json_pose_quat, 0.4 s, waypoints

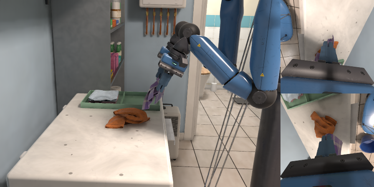R 388 -104 215, 42 -1 -91, -91 1 -42, 3. L 390 114 217, 42 1 -91, 91 0 42, 3. Base. Camera 435 1149 502, 3 -96 -29, -100 -4 2
{"right": {"position": [0.388, -0.104, 0.215], "rotation": [0.152, -0.687, 0.694, -0.155], "gripper": 0.003}, "left": {"position": [0.390, 0.114, 0.217], "rotation": [0.149, 0.689, 0.692, 0.156], "gripper": 0.003}, "base": [0.000, 0.000, 0.000]}

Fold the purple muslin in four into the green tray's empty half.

{"right": {"position": [0.411, -0.047, 0.220], "rotation": [0.146, -0.673, 0.708, -0.156], "gripper": 0.000}, "left": {"position": [0.423, 0.163, 0.220], "rotation": [0.154, 0.691, 0.691, 0.142]}}
